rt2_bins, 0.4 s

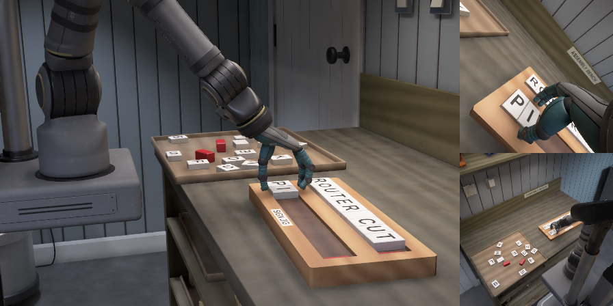R 427 -156 47, 0 0 -100, 100 -3 0, 55, tips 12 5 105, 18 73 105, 3 74 105. Base. Camera 99 -1239 369, 20 95 -23, 98 -21 -3

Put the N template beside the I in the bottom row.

0 148 162 143 128 128 112 80 128 128 128 128 128 128 128 128 128 128 128 128
